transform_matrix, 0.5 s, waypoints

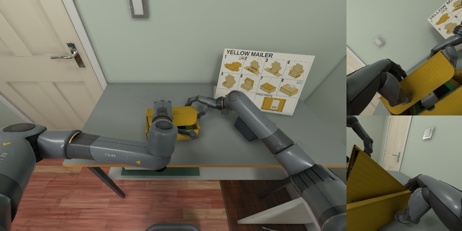R 631 -97 44, -4 58 -81, 69 61 40, 54, tips 17 12 123, 27 82 125, 6 82 124, -16 82 121. L 515 30 135, 47 6 -88, -88 -8 -47, 38, tips 17 -20 124, 26 -74 125, 6 -74 125, -15 -74 121. Base. Head 0 47. Camera 129 0 554, 68 0 -73, 0 -100 0
right matrix: -0.726 0.687 -0.043 0.631 0.539 0.606 0.584 -0.097 0.427 0.401 -0.810 0.044; gripper: 0.054; thumb: 0.017 0.012 0.123; index: 0.027 0.082 0.125; middle: 0.006 0.082 0.124; ring: -0.016 0.082 0.121
left matrix: 0.094 -0.878 0.469 0.515 -0.995 -0.076 0.058 0.030 -0.015 -0.472 -0.881 0.135; gripper: 0.038; thumb: 0.017 -0.020 0.124; index: 0.026 -0.074 0.125; middle: 0.006 -0.074 0.125; ring: -0.015 -0.074 0.121
base: 0.000 0.000 0.000
head: 0.000 0.820

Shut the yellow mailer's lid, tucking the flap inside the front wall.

right matrix: -0.726 0.687 -0.044 0.631 0.539 0.607 0.584 -0.097 0.428 0.400 -0.810 0.044; gripper: 0.033; thumb: 0.017 0.024 0.123; index: 0.026 0.070 0.125; middle: 0.006 0.069 0.124; ring: -0.015 0.070 0.121
left matrix: 0.096 -0.838 0.537 0.512 -0.995 -0.072 0.066 0.025 -0.017 -0.541 -0.841 0.121; gripper: 0.035; thumb: 0.017 -0.023 0.124; middle: 0.006 -0.073 0.124
